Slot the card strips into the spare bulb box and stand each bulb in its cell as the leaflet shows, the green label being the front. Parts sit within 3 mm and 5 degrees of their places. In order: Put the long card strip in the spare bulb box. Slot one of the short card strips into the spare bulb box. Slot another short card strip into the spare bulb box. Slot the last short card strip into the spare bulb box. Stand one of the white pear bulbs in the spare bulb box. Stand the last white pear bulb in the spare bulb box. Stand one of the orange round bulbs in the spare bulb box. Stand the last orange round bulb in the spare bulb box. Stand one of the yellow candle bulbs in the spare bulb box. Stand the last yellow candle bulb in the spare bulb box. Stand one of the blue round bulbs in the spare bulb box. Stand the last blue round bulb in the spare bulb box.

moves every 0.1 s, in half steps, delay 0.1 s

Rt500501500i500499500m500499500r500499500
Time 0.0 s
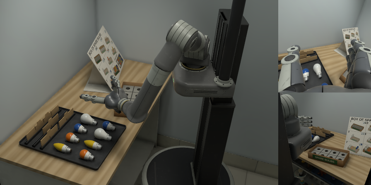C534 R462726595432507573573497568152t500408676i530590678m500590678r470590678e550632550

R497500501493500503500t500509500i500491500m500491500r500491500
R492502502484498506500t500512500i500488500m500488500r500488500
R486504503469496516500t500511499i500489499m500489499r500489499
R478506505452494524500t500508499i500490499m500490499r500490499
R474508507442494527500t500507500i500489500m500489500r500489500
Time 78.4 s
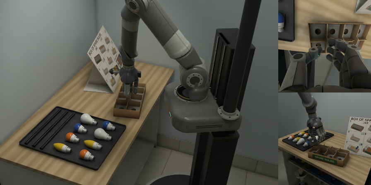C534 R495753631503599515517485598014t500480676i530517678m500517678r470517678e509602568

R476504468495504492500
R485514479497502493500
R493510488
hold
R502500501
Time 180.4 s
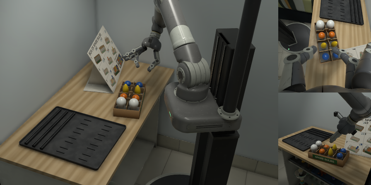C534 R516736675469577444407487534048t500463676i530625657m500535678r470623658e538622636

hold
hold
hold
hold
hold
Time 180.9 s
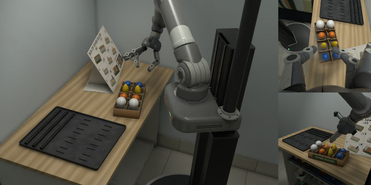C534 R516736675469577444407487534048t500463676i530625657m500535678r470624657e538622636

hold
hold
hold
hold
hold
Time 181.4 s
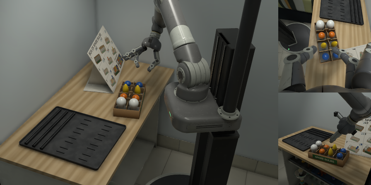C534 R516736675469577444407487534048t500463676i530625657m500535678r470624657e538622636

done
